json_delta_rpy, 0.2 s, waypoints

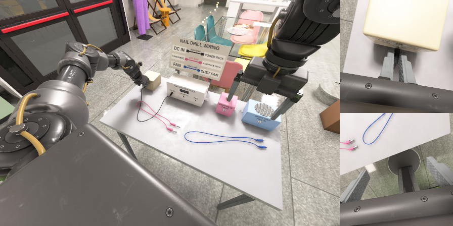R 455 6 1203, 0 0 -100, 0 -100 0, 110. L 635 635 877, 48 8 -87, 16 -99 0, 11. Camera 111 44 1475, 52 37 -76, 58 -81 0

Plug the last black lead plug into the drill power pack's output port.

{"right": {"position": {"x": 1.9, "y": 0.9, "z": -0.8}, "rotation": {"roll": 0.0, "pitch": 0.1, "yaw": -0.1}}, "left": {"position": {"x": 11.5, "y": 2.3, "z": -0.4}, "rotation": {"roll": 0.2, "pitch": -0.7, "yaw": 0.1}, "grip": 0.00}}
